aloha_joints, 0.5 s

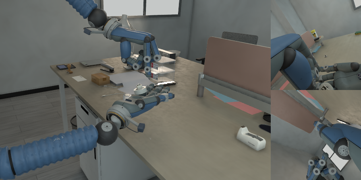R joints 56 -12 134 45 150 34 -112, 833 339 352, 17 52 84, 26 80 -55, 45, tips 92 165 119, 46 229 155, 8 245 162, -30 232 155. L joints 152 6 -13 106 -58 25 50, 809 361 334, 39 -13 -91, -91 6 -40, 0, tips 37 -70 129, 32 -77 198, 11 -70 120, -18 -64 106. Torso joints 179. Camera 968 -557 625, -21 91 -37, 97 23 2
[2.658, 0.106, -0.231, 1.857, -1.004, 0.439, 0.866, 0.00, 0.037, -0.070, 0.129, 0.032, -0.077, 0.198, 0.011, -0.070, 0.120, -0.018, -0.064, 0.106, 0.976, -0.213, 2.339, 0.790, 2.619, 0.600, -1.962, 0.30, 0.092, 0.165, 0.119, 0.046, 0.229, 0.155, 0.008, 0.245, 0.162, -0.030, 0.232, 0.155, 0.179]

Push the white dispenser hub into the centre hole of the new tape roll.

[2.658, 0.106, -0.231, 1.857, -1.004, 0.439, 0.867, 0.00, 0.037, -0.071, 0.128, 0.032, -0.077, 0.198, 0.011, -0.070, 0.120, -0.018, -0.064, 0.106, 0.969, -0.212, 2.336, 0.799, 2.643, 0.559, -1.877, 0.29, 0.092, 0.165, 0.119, 0.046, 0.229, 0.155, 0.008, 0.245, 0.162, -0.031, 0.231, 0.155, 0.179]
